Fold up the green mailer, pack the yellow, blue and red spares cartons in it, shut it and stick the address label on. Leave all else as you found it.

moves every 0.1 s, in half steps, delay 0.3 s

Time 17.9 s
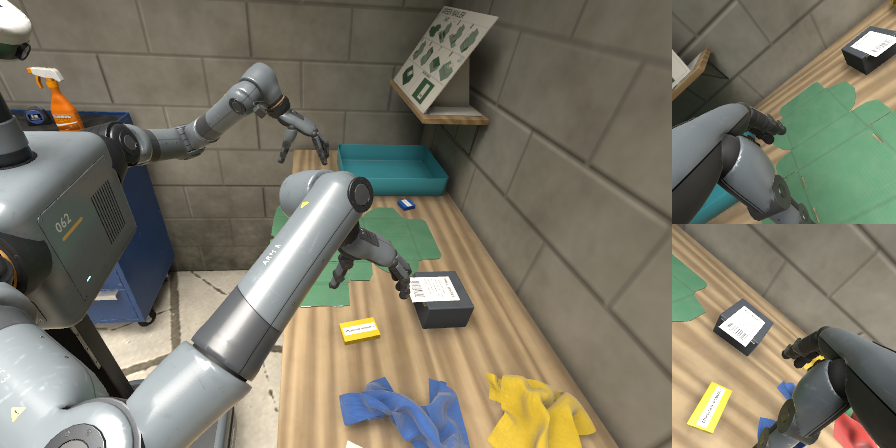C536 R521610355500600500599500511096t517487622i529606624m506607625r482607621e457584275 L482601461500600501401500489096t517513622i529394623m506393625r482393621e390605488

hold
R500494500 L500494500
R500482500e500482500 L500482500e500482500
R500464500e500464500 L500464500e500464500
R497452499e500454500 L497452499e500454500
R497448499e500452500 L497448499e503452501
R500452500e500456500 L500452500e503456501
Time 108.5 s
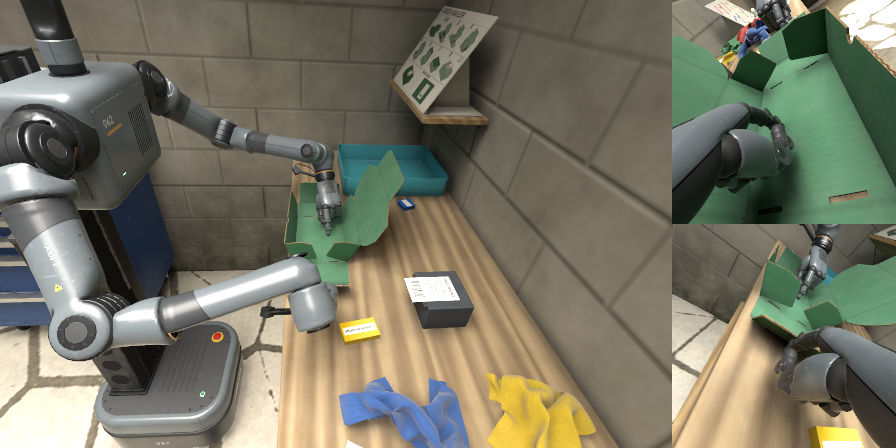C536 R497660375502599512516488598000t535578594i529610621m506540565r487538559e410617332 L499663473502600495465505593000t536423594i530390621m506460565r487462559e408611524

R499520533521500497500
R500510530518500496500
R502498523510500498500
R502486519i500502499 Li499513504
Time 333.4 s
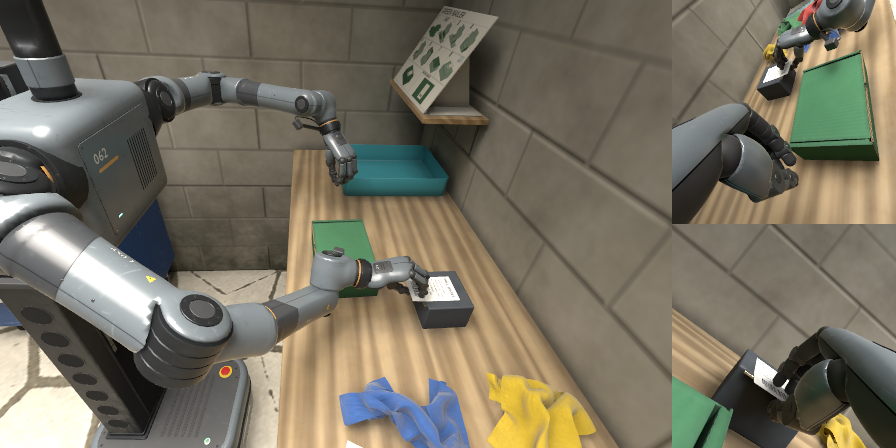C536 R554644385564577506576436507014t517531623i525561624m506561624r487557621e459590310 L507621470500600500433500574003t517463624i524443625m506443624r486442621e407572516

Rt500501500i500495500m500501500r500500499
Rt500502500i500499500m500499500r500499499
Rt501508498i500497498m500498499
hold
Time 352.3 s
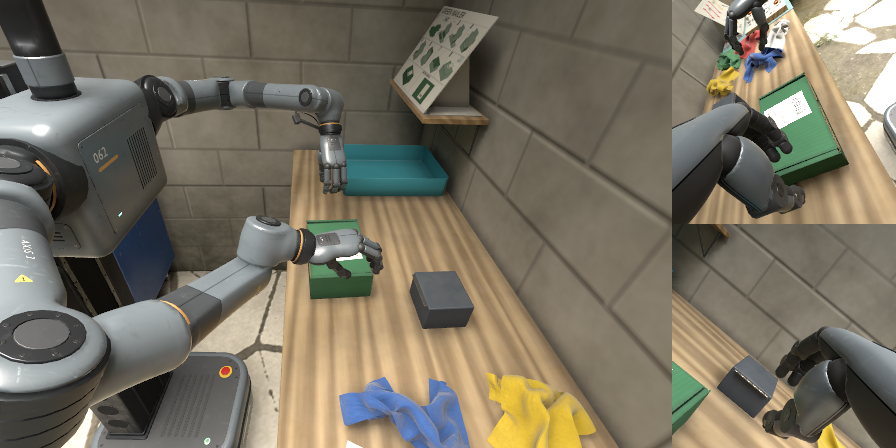C536 R519618374548586513584450522040t517518624i526575625m506575625r485575621e446563281 L499619460493599509468490594040t517482624i526425625m506425625r485425621e415574514

hold
hold
hold
hold
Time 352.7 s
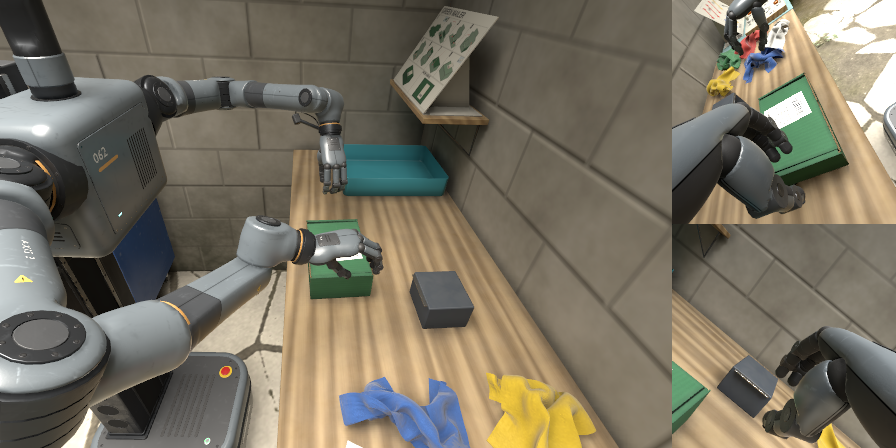C536 R519619374548586513584450522040t517518624i526575625m506575625r485575621e446563281 L499619460493599509468490594040t517482624i526425625m506425625r485425621e415574514

hold
hold
hold
hold
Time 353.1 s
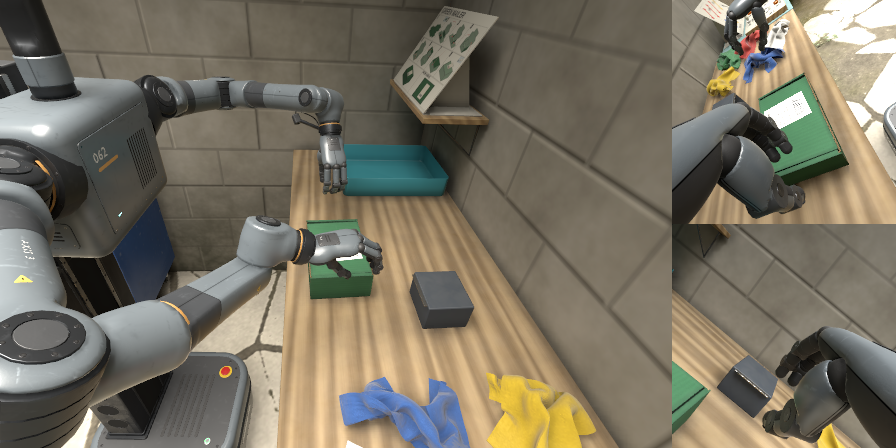C536 R519618374548586513584450522040t517518624i526575625m506575625r485575621e446563281 L499619460493599509468490594040t517482624i526425625m506425625r485425621e415574514

done
